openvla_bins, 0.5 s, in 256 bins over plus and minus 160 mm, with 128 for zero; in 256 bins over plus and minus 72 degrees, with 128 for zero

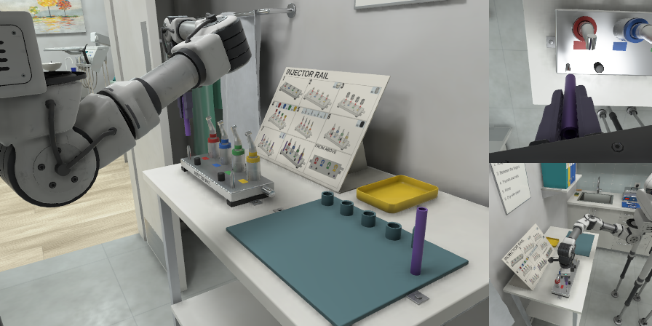R -163 -138 1083, 5 95 31, 70 19 -69, 14. Base. Camera 370, -5 -95 -32

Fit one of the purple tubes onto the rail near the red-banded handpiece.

126 144 136 128 128 128 21 128 128 128
